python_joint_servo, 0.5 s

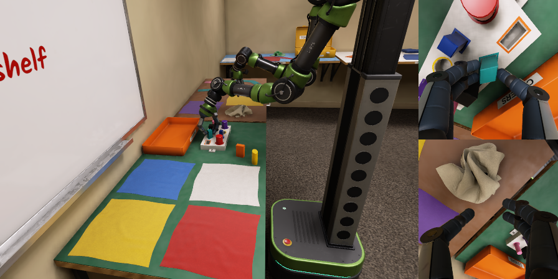R joints 11 -3 115 -21 -78 -148, 473 -341 152, -1 0 -100, -70 71 1, 43, tips 0 -30 145, 12 30 147, -12 30 147. L joints -29 19 71 -37 -73 -110, 577 16 57, 0 -1 -100, 82 57 0, 25, tips 0 21 145, 12 -21 146, -12 -21 147. Torso joints 719. Base. Camera 314 1162 614, 20 -87 -46, -98 -20 -6
right.servo_j([0.200, -0.052, 2.004, -0.375, -1.366, -2.585])
right.gripper.move(0.043)
right.move_thumb(0.000, -0.030, 0.145)
right.move_index(0.012, 0.030, 0.147)
right.move_middle(-0.012, 0.030, 0.147)
left.servo_j([-0.507, 0.327, 1.246, -0.640, -1.274, -1.928])
left.gripper.move(0.025)
left.move_thumb(0.000, 0.021, 0.145)
left.move_index(0.012, -0.021, 0.146)
left.move_middle(-0.012, -0.021, 0.147)
torso.move(0.719)
base.move(0.000, 0.000, 0.000)

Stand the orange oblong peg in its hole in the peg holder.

right.move_thumb(0.000, -0.031, 0.145)
left.servo_j([-0.506, 0.325, 1.264, -0.637, -1.286, -1.937])
left.gripper.move(0.034)
left.move_thumb(0.000, 0.025, 0.145)
left.move_index(0.012, -0.025, 0.146)
left.move_middle(-0.012, -0.025, 0.147)
